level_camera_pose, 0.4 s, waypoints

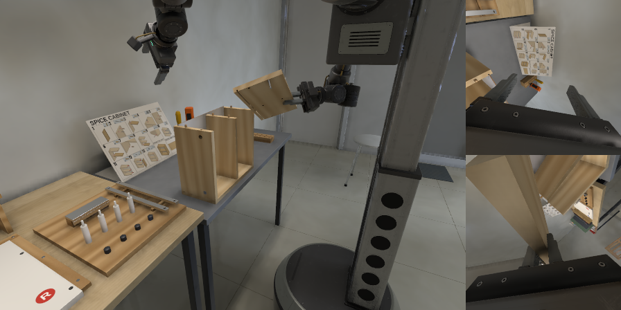R 197 192 953, -96 2 -28, 18 79 -58, 16. L -252 49 814, -50 57 65, -35 -82 45, 100. Base. Camera 1279, -1 40 91, 100 3 0
R549548488404502472518579442016 L437512454450557565465418545100 B500500500

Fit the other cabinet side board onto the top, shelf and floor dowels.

R535542492401499489501599487000
